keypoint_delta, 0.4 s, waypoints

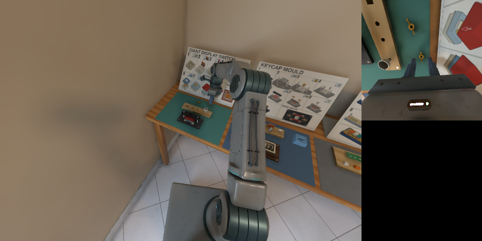R 207 597 683, 0 100 -1, 45 1 90, 30. Base. Camera 635, 0 76 65, 100 0 0

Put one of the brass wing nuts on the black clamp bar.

R496527502499500499500500499 B500500500
